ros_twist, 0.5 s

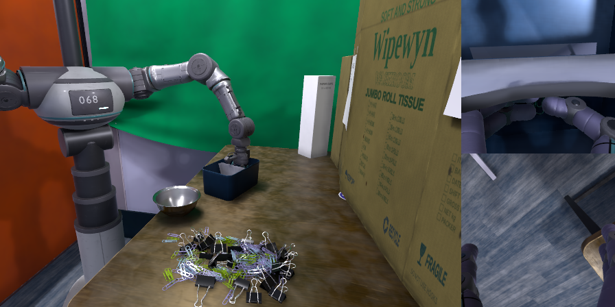R 358 -319 229, 0 0 -100, 0 100 0, 83, tips 0 -50 96, 8 49 97, -8 49 97. L 360 334 13, -2 -3 -100, -100 -2 2, 2, tips 0 8 84, 8 -5 84, -8 -6 85. Camera 948 -249 361, -70 65 -30, 68 73 1

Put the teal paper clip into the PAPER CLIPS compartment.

right_twist: {linear: {x: 0.000, y: 0.000, z: 0.000}, angular: {x: 0.00, y: 0.00, z: 0.00}}
right_gripper: {position: 0.083}
right_thumb: {thumb_x: 0.000, thumb_y: 0.000, thumb_z: 0.000}
right_index: {index_x: 0.000, index_y: 0.000, index_z: 0.000}
right_middle: {middle_x: 0.000, middle_y: 0.000, middle_z: 0.000}
left_twist: {linear: {x: -0.001, y: -0.002, z: -0.004}, angular: {x: 0.00, y: 0.00, z: 0.00}}
left_gripper: {position: 0.003}
left_thumb: {thumb_x: 0.000, thumb_y: 0.005, thumb_z: 0.001}
left_index: {index_x: 0.000, index_y: -0.002, index_z: 0.001}
left_middle: {middle_x: 0.000, middle_y: -0.004, middle_z: 0.001}
